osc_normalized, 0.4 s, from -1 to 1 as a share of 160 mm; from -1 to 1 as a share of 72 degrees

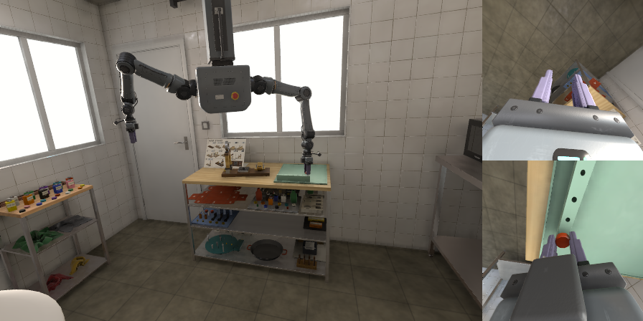R 8 -584 80, 0 0 -100, 100 -8 0, 28. L 169 620 416, 0 0 -100, 100 0 0, 40. Base. Camera -1606 239 655, 95 -19 -25, -21 -97 -7

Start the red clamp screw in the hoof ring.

[0.100, -0.017, 0.460, -0.002, 0.000, 0.141, 1.00, 0.000, 0.000, 0.000, 0.000, 0.000, 0.000, 0.15, 0.000, 0.000, 0.000]
